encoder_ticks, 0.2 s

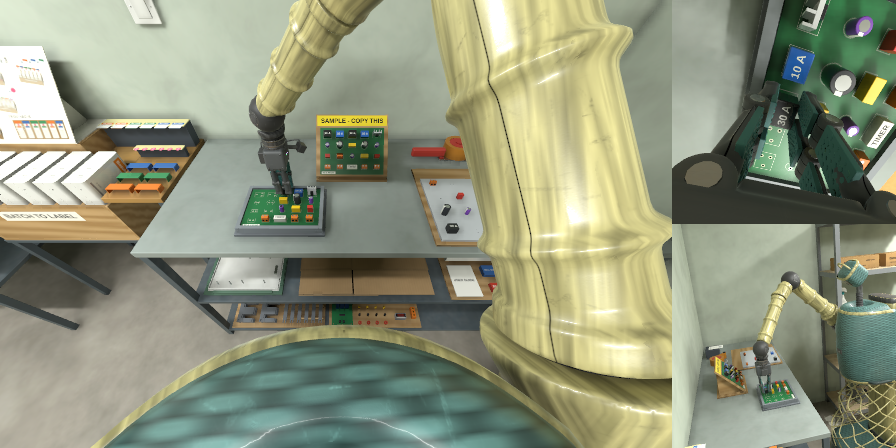R joints 136 -9 31 94 -22 -46 138, 721 117 63, 0 -1 -100, -100 7 0, 21. Torso joints 509. Base. Camera 128 -6 553, 65 -5 -76, -7 -100 0
3599,1949,2398,3117,1801,1521,3616,21,509,0,0,2048

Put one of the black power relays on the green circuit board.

3595,1946,2395,3117,1802,1527,3616,0,509,0,0,2048
